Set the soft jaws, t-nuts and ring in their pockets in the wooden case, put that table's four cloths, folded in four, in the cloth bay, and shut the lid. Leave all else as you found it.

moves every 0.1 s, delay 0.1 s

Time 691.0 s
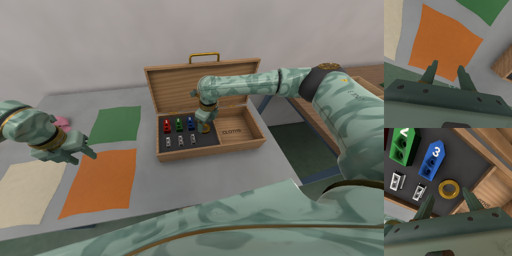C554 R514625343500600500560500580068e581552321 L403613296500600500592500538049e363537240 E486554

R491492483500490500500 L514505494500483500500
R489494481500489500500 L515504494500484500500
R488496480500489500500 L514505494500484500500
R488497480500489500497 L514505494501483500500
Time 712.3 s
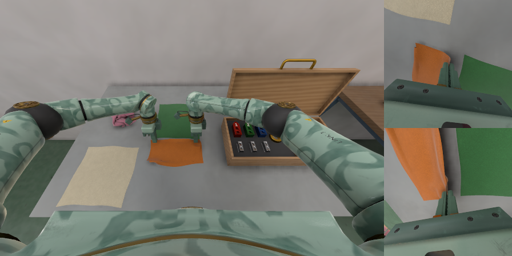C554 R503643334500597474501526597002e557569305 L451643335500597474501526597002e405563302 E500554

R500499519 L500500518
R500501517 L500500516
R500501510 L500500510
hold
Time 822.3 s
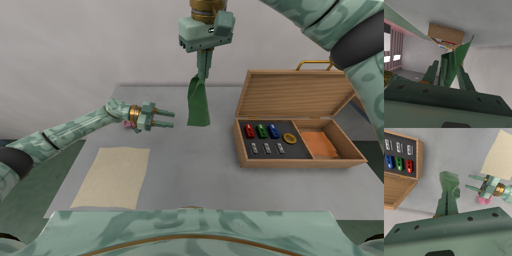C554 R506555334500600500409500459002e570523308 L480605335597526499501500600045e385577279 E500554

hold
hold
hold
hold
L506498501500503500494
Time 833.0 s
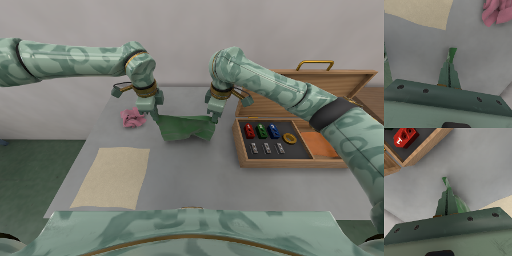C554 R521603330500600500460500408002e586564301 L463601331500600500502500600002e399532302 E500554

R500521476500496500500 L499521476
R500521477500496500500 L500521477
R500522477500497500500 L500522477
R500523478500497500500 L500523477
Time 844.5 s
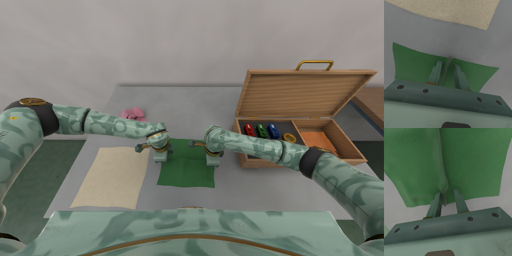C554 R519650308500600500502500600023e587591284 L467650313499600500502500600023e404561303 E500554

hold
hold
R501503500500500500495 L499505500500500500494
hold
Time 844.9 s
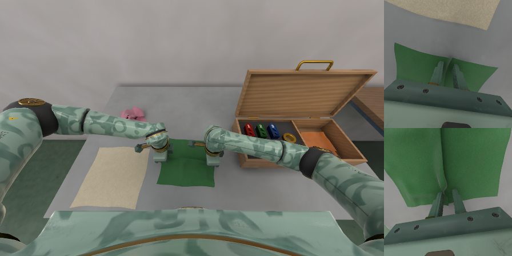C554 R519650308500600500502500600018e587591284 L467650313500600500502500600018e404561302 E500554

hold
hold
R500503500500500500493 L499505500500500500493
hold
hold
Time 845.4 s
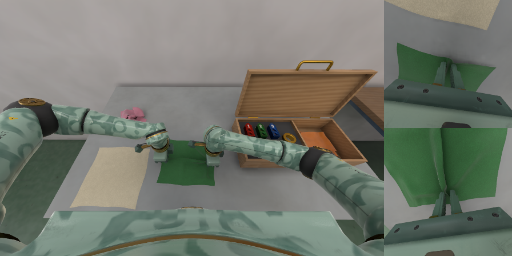C554 R519650308500600500502500600012e587591283 L467650313500600500502500600013e404561302 E500554

hold
R501503500500500500494 L499505500500500500494
R501503500500500500494 L499505500500500500494
hold
R501503501
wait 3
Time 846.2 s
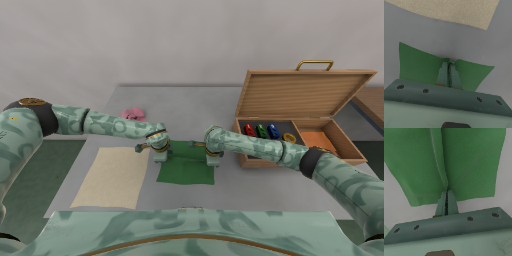C554 R519650308500600500501500600003e587591283 L467650313500600500502500600006e404561302 E500554

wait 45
R501497500 L499499499
R501491500 L499493498
R501484500500500500495 L499485498500499500495
R500480499 L500480497
R500477499 L500476497
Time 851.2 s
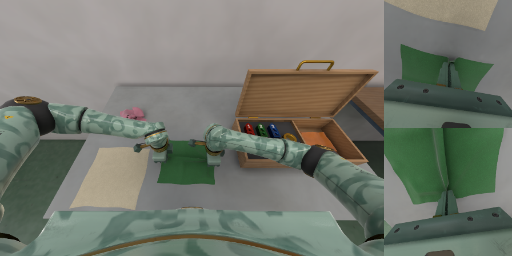C554 R519647307500600500501500600002e588589284 L467647312500600500502500600002e403559302 E500554

R500475499 L500474497
R501473499 L499473496
R501473499 L500474496
R500473498 L500473496
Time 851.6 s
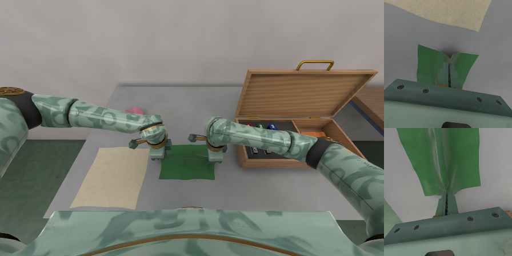C554 R519636307500600500501500600002e589584288 L466636310500600501501499600002e401553302 E500554

R500474498 L500473496
R500475498500500499500e500485510 L500474495
R501476498e500486509 L499476495
R500478498 L499478496
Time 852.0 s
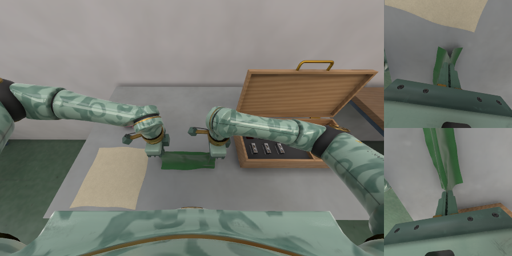C554 R519624307500600501501499600002e590576294 L466624309500600501501499600002e398545302 E500554

R500480499 L500480497
R500483499 L500484497
R501487499 L500487497
R501493499 L500493498
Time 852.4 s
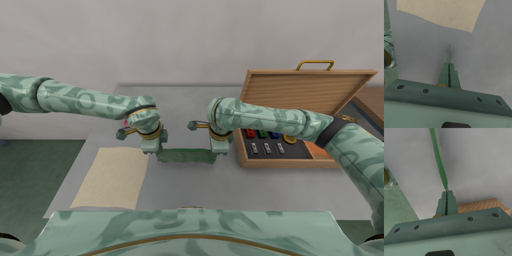C554 R519616306500600500502500600002e590570297 L466616307500600500501500600002e397541302 E500554

hold
R500500499
L500500499
hold
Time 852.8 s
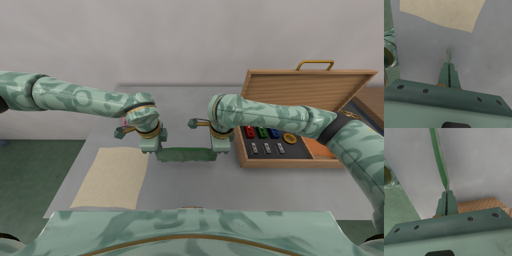C554 R519615306500600500501500600002e590569297 L466615307500600500501500600002e397541302 E500554

hold
hold
hold
hold
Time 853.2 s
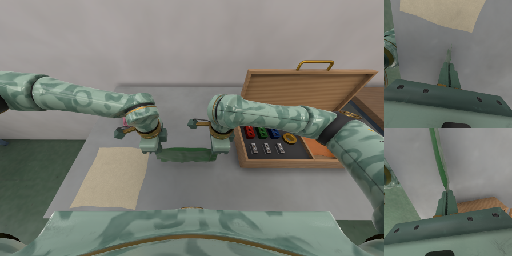C554 R519615306500600500501500600002e590569297 L466615307500600500501500600002e397541302 E500554

hold
hold
hold
hold
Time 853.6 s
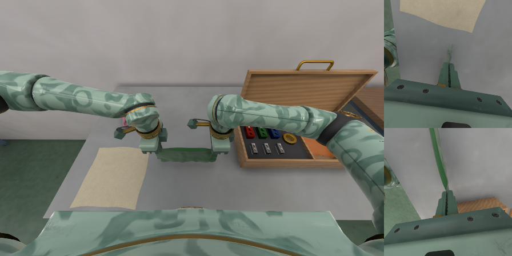C554 R519615306500600500501500600002e590569297 L466615307500600500501500600002e397541302 E500554

hold
hold
hold
hold
R500503502 L500502502
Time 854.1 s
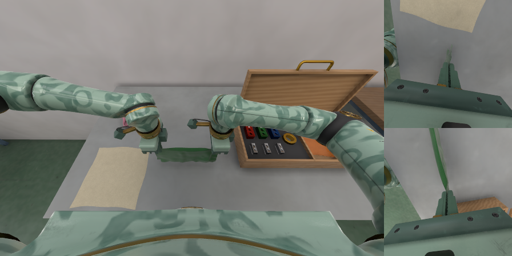C554 R519615306500600500501500600002e590569297 L466615307500600500501500600002e397541302 E500554

R500506505 L500506505
R500508508 L500509508
R500509510 L500510510500501500500
R500510512 L500510512
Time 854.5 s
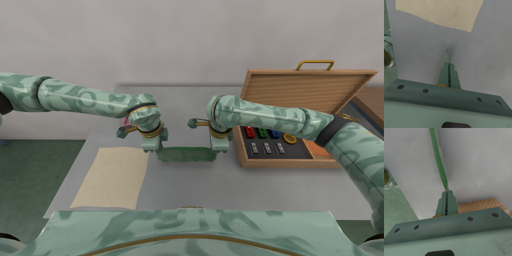C554 R519618309500600500501500600002e590571296 L466618309500600500501500600002e398542302 E500554

R500510514 L500510514
R500510517 L500509517
R500509518e495510497 L500509519
R500508519 L500508519
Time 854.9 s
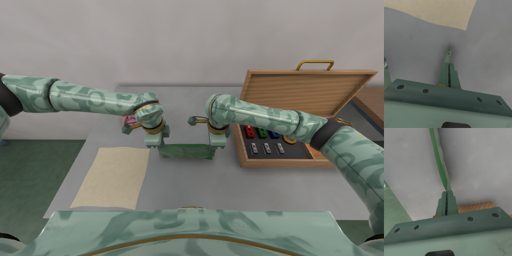C554 R519622316500600500501500600002e588575295 L466622317500600500502500600002e400544303 E500554

R500508520 L500508519
R500509520500501500500 L500509519
R500510520 L500510519500500500500
R500511519499500500500 L500511519499500500500
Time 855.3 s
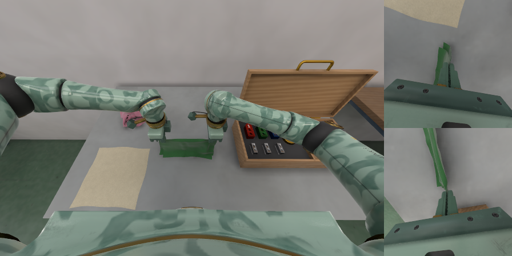C554 R519627324500600499502501600002e585577295 L467626325500600499502501600002e403546304 E500554

R500511518498500500500 L500512518498500500500
R500512518498500501500 L500513518498500500500
R499514518498500501500 L500513518498500500500
R500514518498500500500 L500513518498500500500
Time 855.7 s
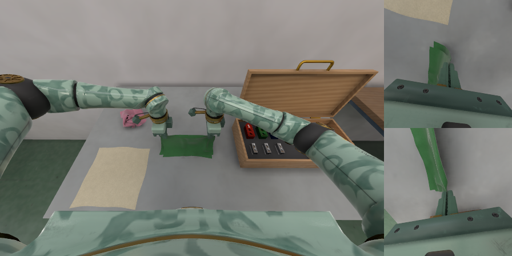C554 R520631331500600496502504600002e582579296 L467631332499600496502504600002e406549306 E500554

R500513517498500500500 L501514517497500500500
R500513517498500500500 L501514516497500500500
R500514516497500500500 L500514515497500500500
R500514515497500500500 L500514515497500500500
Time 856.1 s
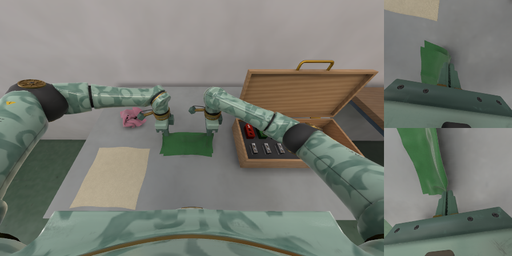C554 R520638339500600490502510599002e574580297 L467638340499600491502509600002e413554308 E500554

R500513515497500500500 L500514514497500500500
R500513514497500500500 L500513513497500500500
R500511514497500500500 L500512512497500500500
R499509512498500500500 L500510511497500500500
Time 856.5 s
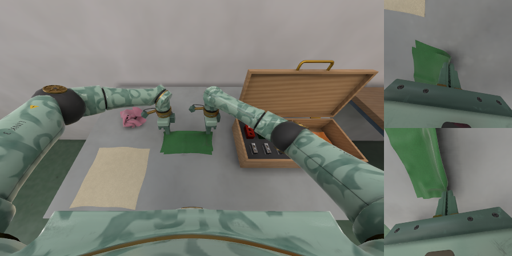C554 R520644345500599484502516599002e566580299 L467644346499599485502515599002e421558308 E500554

R500507511499500500500 L500508510
R500506508 L500506508499500500500
R500505506499500500500 L500504506
L500502503
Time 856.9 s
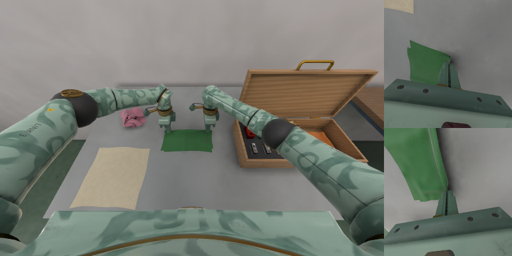C554 R520647349500598482502518598002e560579300 L467647350500599483502517598002e426561309 E500554

L500501501
hold
hold
R500500500500500500524 L500499499500500500524
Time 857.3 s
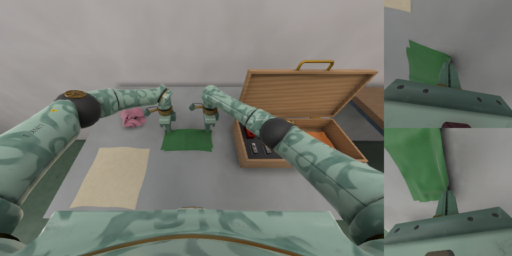C554 R520647349500598482502518598002e560579300 L467647350499599483502517599002e427561309 E500554

hold
R500499499
hold
L500500500
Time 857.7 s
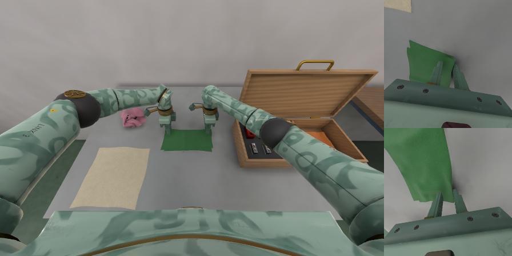C554 R520647349500598482502518598026e560579300 L467647350499599483502517599026e427561309 E500554

hold
hold
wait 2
R500495501 L500496500
R500491502501500500500 L500492501
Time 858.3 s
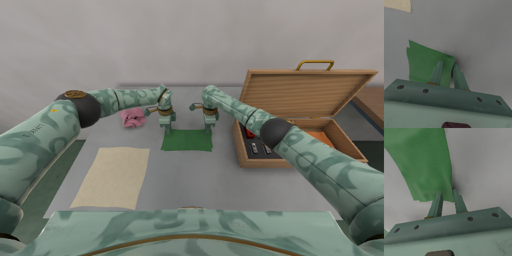C554 R520647349500598482502518598026e560579300 L467647350499599483502517599026e427561309 E500554

R500487503 L500489502
R500486502501500500500 L499488502
R499485501501499500500 L498485501501499500500
R497486500502496500507 L496484500
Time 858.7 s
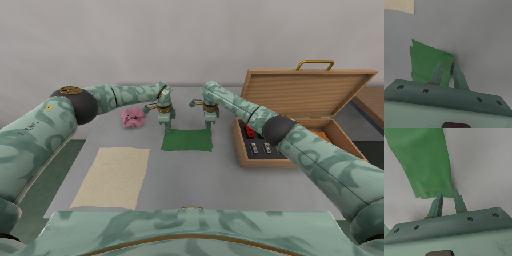C554 R520641350500599484501516599026e562577301 L467642351500599483502517599026e425558309 E500554

R495487499502491500500 L492483499502500500500
R494490497502486500512 L487484497502500500500
R493492496502483501500 L482484495503500500500
R493493495502483501506 L480484494503500500500
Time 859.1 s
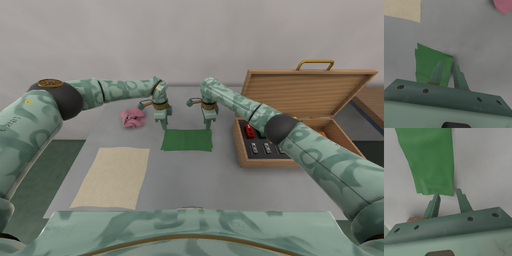C554 R517637350502599487483513598040e563576301 L462635350500599487501513599026e416553309 E500554

R493493494502483500500 L479484494503500500500
R493494494502483500506 L478484493502500500500
R492494495502483501500 L477486492502500500500
R492495495502483501505 L478487491503500500503
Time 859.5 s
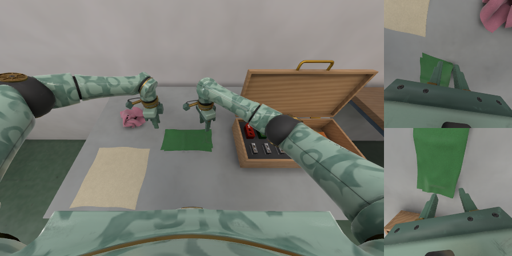C554 R514634348503600491460509591052e563577301 L452629347500600491501509600026e405547305 E500554

R491496495502482501500 L480490489
R491497494502483501504 L481493487501500500500
R490499494501483501500 L482495486
R489501494501483501503 L482497485501500500505
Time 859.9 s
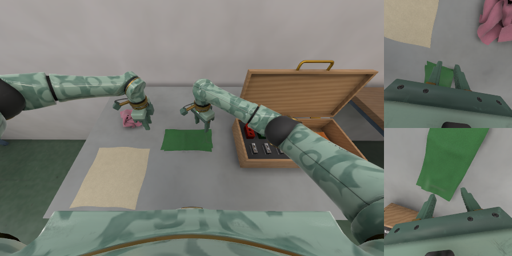C554 R510633346504600495438506578061e562577301 L444626343500600494501506600029e395544300 E500554

R488502494501483501500 L483498484
R488502494501483501504 L483498483501500500503
R488502495500483501500 L483497484
R488503495500483501504 L482497484501500500500
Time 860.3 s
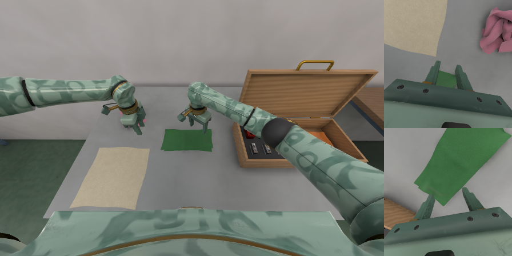C554 R505634344503600497420505560068e560579300 L437625336500600496501504600037e386543294 E500554

R489503494501483501500 L483497485
R489502494501483501504 L483498484501500500505
R488502494501483502500 L483498484
R488503494500483502504 L482498484501500501503
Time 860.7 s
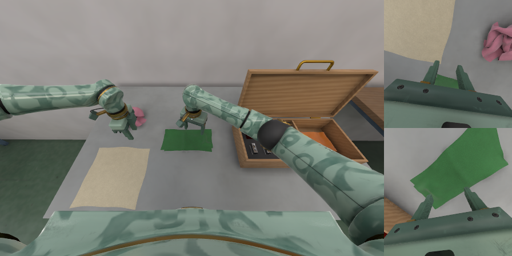C554 R501635342503600498409503541076e558580299 L430624330500600497502503600042e381542289 E500554

R488503494501483501500 L483497485
R489502495501483501503 L484497485501500500500
R490502495501484501500 L485498486
R491502495500486501500 L486498487501500500503
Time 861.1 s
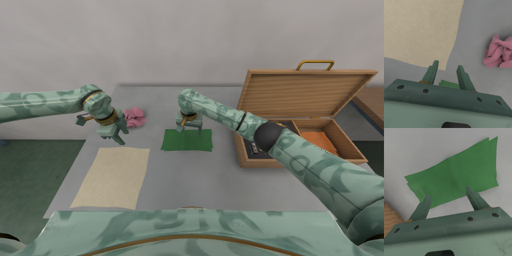C554 R495637339501600500401501514083e555581299 L423623324500600499502501600045e373541279 E500554

R492502496500489501500 L489498489
R494501497501492501500 L491499492
L495499496
R499500499500499500500
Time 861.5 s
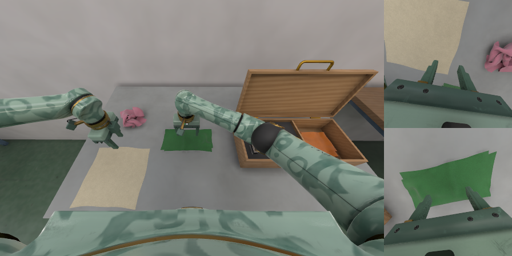C554 R493638338500600500400500502083e554582298 L419623320500600500502500600048e370541275 E500554

hold
hold
R501508500
R501516500
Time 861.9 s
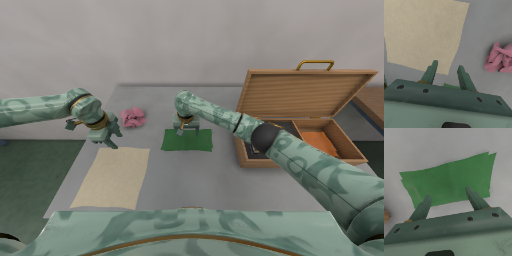C554 R493639338500600500400500502083e553582298 L419623320500600500502500600048e370541275 E500554

R502523499 L500500499
R501524500
R501520500
R500513500
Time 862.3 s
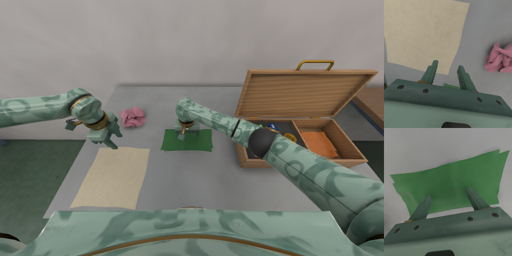C554 R493648338500600500400500502083e552584296 L419623320500600500502500600048e370541275 E500554

R500507500
R500505499
R500503499
hold
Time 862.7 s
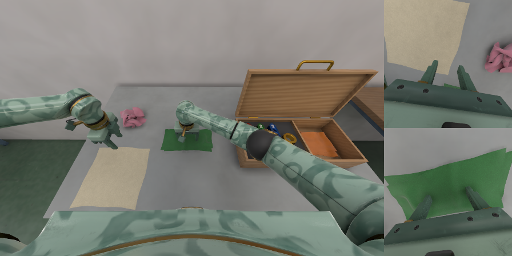C554 R493650338500600500400500502083e551586295 L418623320500600500502500600048e370541275 E500554

R500502500500500500490
R501502500500500500490
R501502499
R501502499500500500503
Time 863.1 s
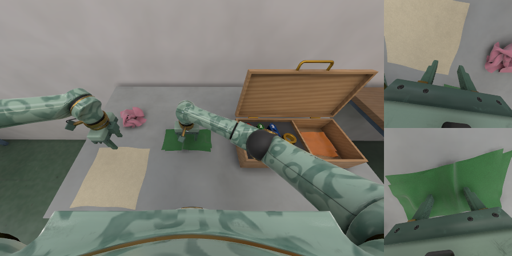C554 R493650338500600500400500502073e551586295 L419623320500600500502500600048e370541275 E500554

hold
R501502499500500500490
R501502500500500500490
R501502500500500500490
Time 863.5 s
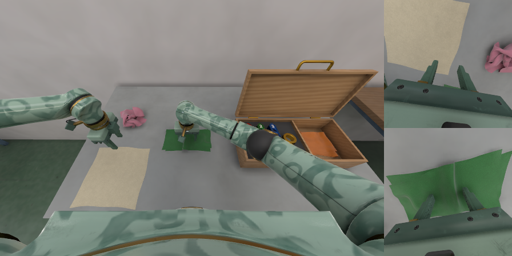C554 R493650338500600500400500502066e551586295 L419623320500600500502500600048e370541275 E500554

hold
R501502499500500500510
hold
hold
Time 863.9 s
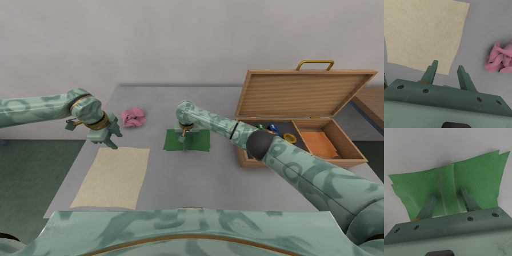C554 R493650338500600500400500502068e551586295 L419623320500600500502500600048e370541275 E500554

hold
R501502500500500500490
R501502500500500500490
hold
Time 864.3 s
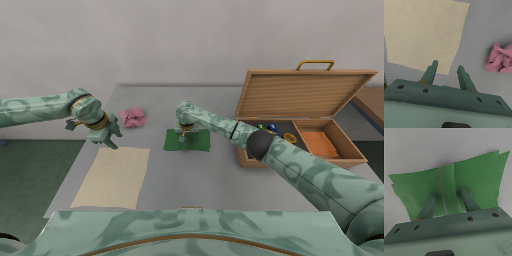C554 R493650338500600500400500501059e551586295 L419623320500600500502500600048e370541275 E500554

hold
R501502499500500500492
hold
hold
R500502499500500500491
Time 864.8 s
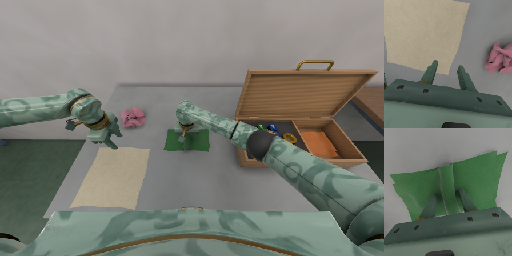C554 R493650338500600500400500501051e551586295 L419623320500600500502500600048e370541275 E500554

hold
R501502500500500500493
hold
hold
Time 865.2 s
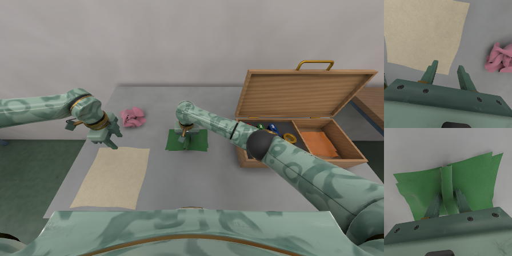C554 R493650338500600500400500501035e551586295 L419623320500600500502500600048e370541275 E500554

R501502499500500500490
R501502499500500500490
R501502499500500500503
R501502499500500500494
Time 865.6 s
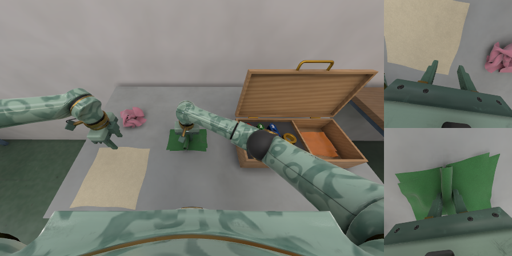C554 R493650338500600500400500501026e551586295 L419623320500600500502500600048e370541275 E500554

hold
hold
R500502500
R500502500499500500490
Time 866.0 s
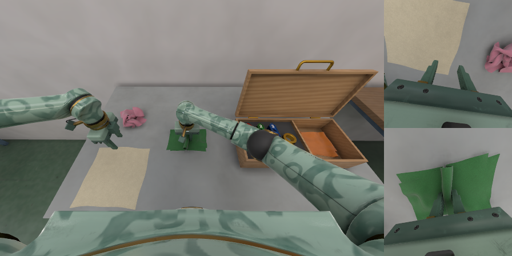C554 R493650338500600501400500501020e551586295 L419623320500600500502500600048e370541275 E500554

R500502499500501500490
R501502499
R501502499500500500500
hold
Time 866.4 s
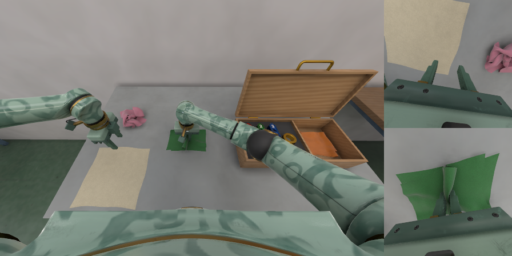C554 R493650338500600500400500502011e551586295 L419623320500600500502500600048e370541275 E500554

R501502499500500500495
R501502499500500500495
R501502499500500499495
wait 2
R501502499499500500495
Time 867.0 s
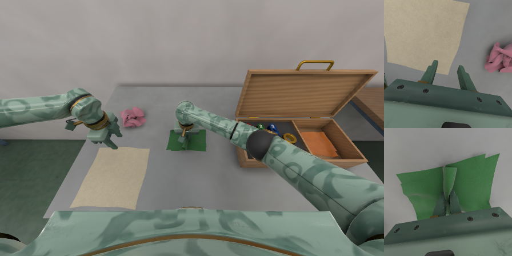C554 R493650338500600501400500502009e551586295 L419623320500600500502500600048e370541275 E500554

hold
R501502500500500500500
hold
hold
hold
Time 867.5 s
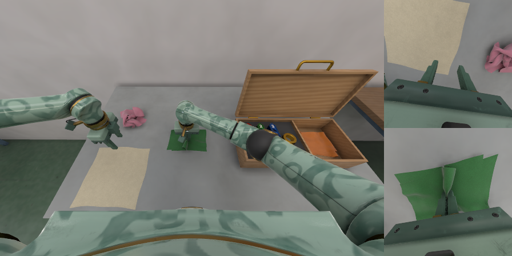C554 R493650338500600500400500502003e551586295 L419623320500600500502500600048e370541275 E500554

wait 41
R501496499
R501489499
R501482500
R500477499
R500473499
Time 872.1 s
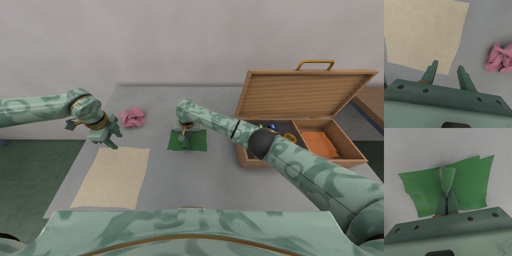C554 R493645338500600500400500502003e553584296 L419623320500600500502500600048e370541275 E500554

R500472499
R501471499
R500470499
R501470498
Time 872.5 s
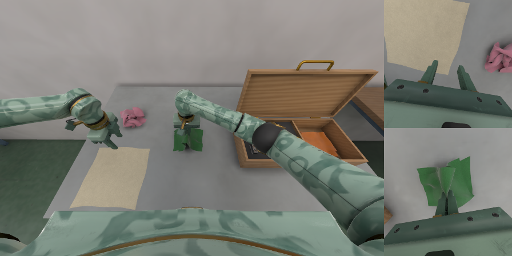C554 R493635338500600501400500502003e554581299 L419623320500600500502500600048e370541275 E500554

R502471497499501500500
R505473497499506500500
R507474496500512500500
R509476495500515500500
